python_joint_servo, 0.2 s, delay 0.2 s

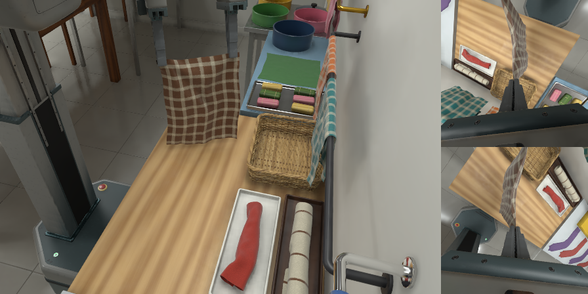R joints 96 4 -101 125 88 -95 89, 407 -2 1161, 15 -26 -95, 49 -82 30, 2. L joints 96 38 -103 114 85 -63 -72, 584 103 1161, 15 -26 -95, -49 82 -30, 2. Torso joints 928. Base. Camera 766 -798 1616, -17 73 -67, 97 25 3
right.servo_j([1.679, 0.071, -1.771, 2.175, 1.543, -1.657, 1.562])
right.gripper.move(0.002)
left.servo_j([1.673, 0.669, -1.798, 1.998, 1.478, -1.100, -1.256])
left.gripper.move(0.002)
torso.move(0.928)
base.move(0.000, 0.000, 0.000)

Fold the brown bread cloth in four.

right.servo_j([1.623, 0.019, -1.705, 2.137, 1.582, -1.592, 1.880])
right.gripper.move(0.000)
left.servo_j([1.703, 0.597, -1.829, 1.945, 1.594, -1.190, -1.573])
left.gripper.move(0.000)
torso.move(0.926)
